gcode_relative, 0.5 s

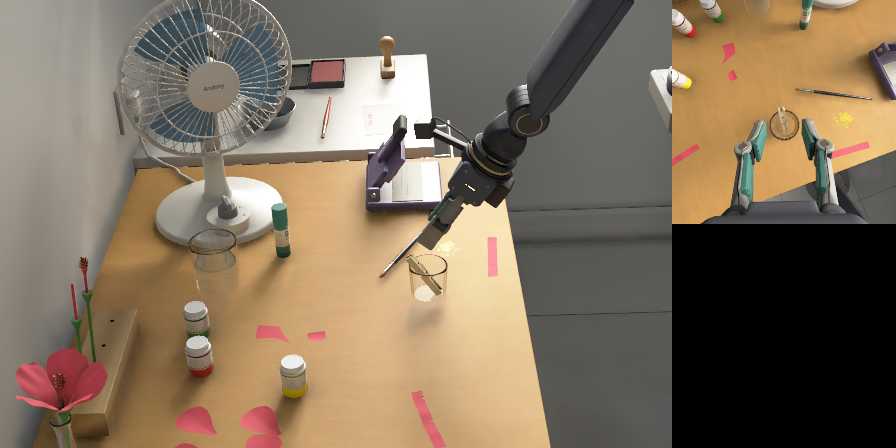R 515 159 124, 52 -17 -84, -31 -95 0, 46. Camera 555 1473 948, 6 -85 -52, -100 -3 -6

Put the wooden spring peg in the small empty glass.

G91 G1 X-12.2 Y4.9 Z40.2 A0.2 B-0.1 C-0.1 S96.0
